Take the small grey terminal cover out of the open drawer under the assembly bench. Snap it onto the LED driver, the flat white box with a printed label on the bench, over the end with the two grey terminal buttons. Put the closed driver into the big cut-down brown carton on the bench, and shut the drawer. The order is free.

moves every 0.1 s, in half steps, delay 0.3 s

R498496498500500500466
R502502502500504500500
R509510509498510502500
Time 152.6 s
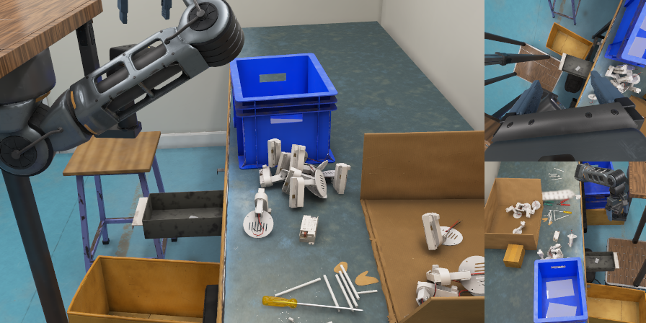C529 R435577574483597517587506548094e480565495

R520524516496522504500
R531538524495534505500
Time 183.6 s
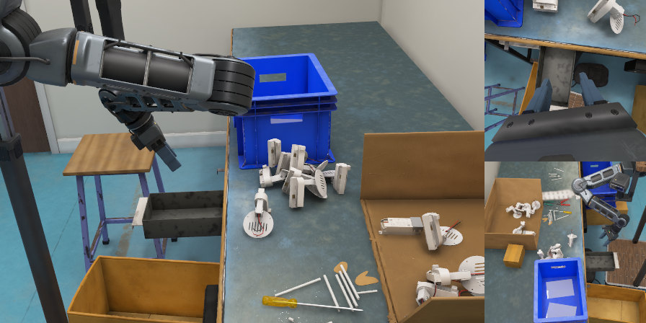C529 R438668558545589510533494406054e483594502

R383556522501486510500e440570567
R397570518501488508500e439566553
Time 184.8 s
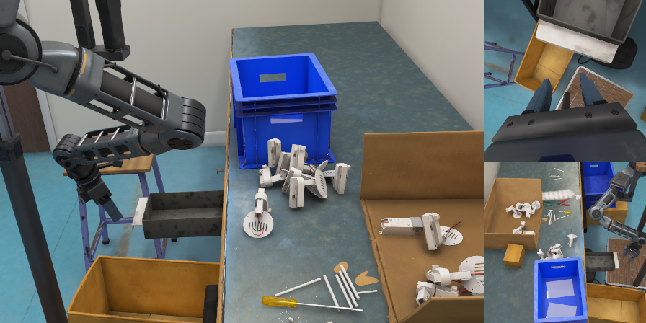C529 R398711567530594517549500413054e457624524

hold
hold
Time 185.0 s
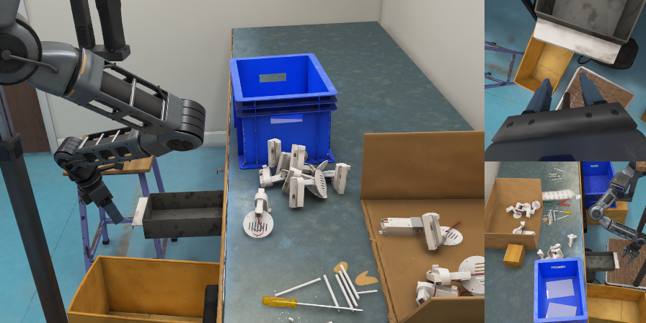C529 R398712567530594517549500413054e457624524

hold
R498496498
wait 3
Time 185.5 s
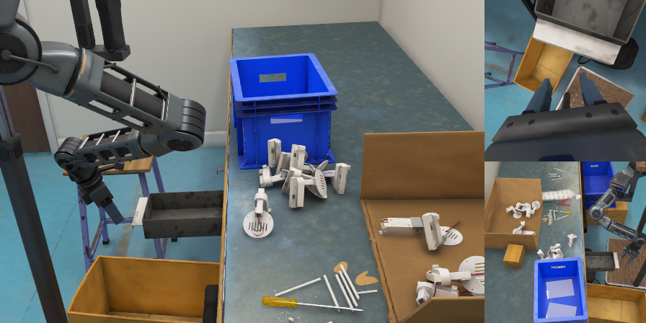C529 R398711567530594517549500413054e457624524

R502496498
R508496499
R516498500
R524498499500502500500
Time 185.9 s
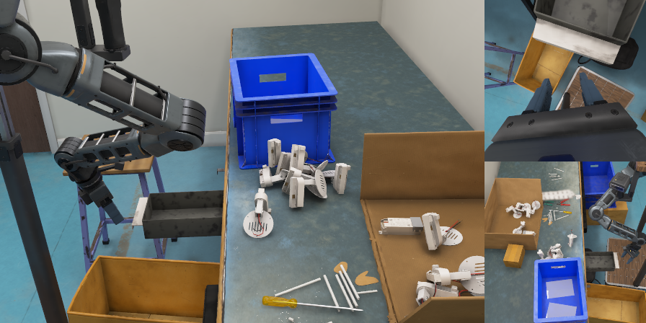C529 R398711567530594517549500413054e458624524

R534498500502504498500
R544498501502506496500
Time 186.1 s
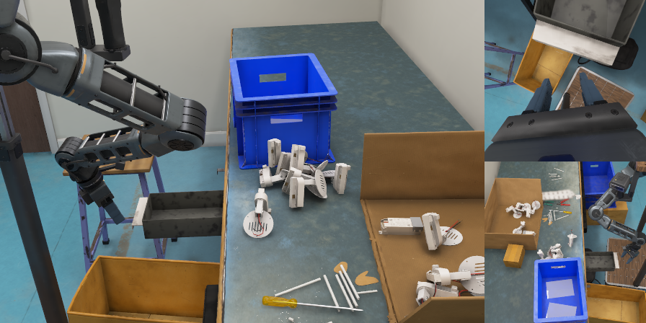C529 R399711567530594517549500413054e459623523

R556498501503508494500e522482484
R572498502503512490500e524480485
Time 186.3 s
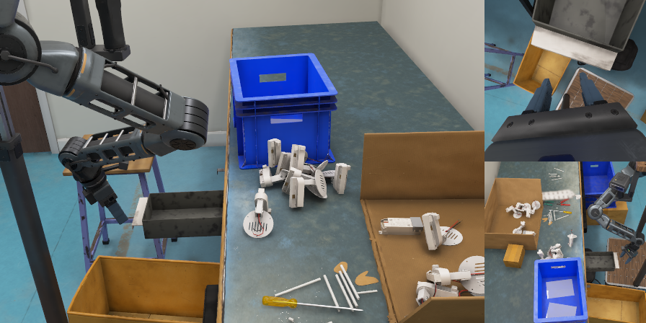C529 R403711567530594517548500412054e461622521

R586498504504514486500e526480481
R590498503504516484500e523482479
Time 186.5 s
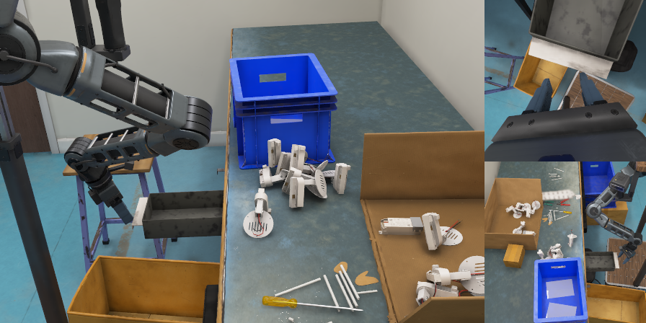C529 R406712567531594517546501411053e463621520

R594498503504516482500e521484478
R595498501504516482500e518484482
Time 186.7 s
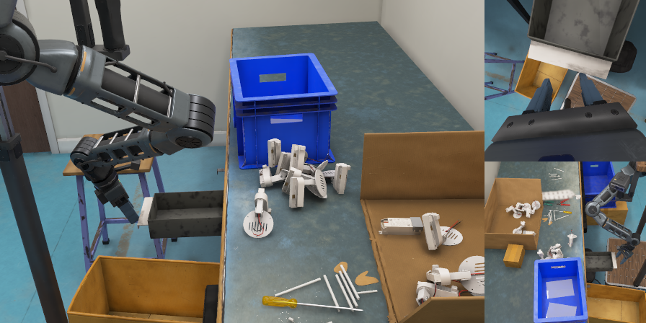C529 R413712567534593516541501409053e465619518

R593498501502516482500e518486484
R595498501502518482500e516486486
